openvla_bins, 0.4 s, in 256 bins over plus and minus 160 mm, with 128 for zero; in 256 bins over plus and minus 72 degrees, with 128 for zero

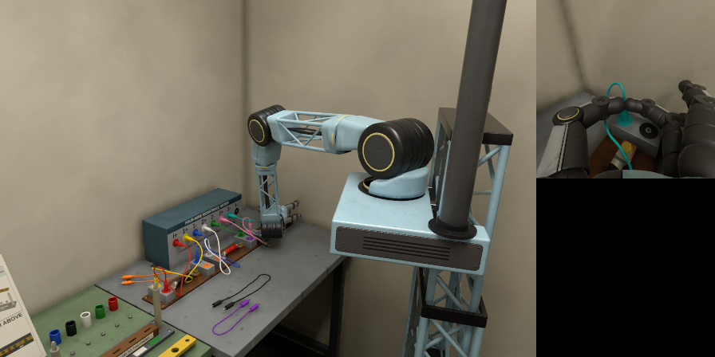R 36 131 1952, 7 -24 97, 99 10 -5, 0, tips 0 -13 159, 30 95 176, 0 8 162, -30 108 170. Base. Camera 832, 1 -95 -32

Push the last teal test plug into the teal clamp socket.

127 133 129 128 128 128 0 128 128 128 128 128 128 128 128 128 128 128 128 128 128 128
